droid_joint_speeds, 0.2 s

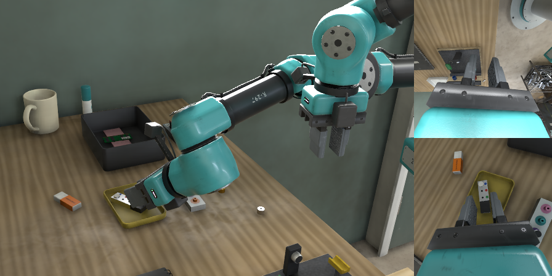R joints -23 84 25 105 -66 86, 878 46 884, 62 -53 -57, -65 -76 0, 30. L joints -19 27 110 -25 53 -51, 564 164 1031, 0 1 -100, -100 -6 0, 26. Camera 901 870 1421, -16 -88 -45, -99 16 3

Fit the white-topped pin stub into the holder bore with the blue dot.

[-0.12, -0.26, 0.30, 0.01, -0.10, 0.07, 0.68, 0.00, 0.00, 0.00, 0.00, 0.00, 0.00, 0.73]
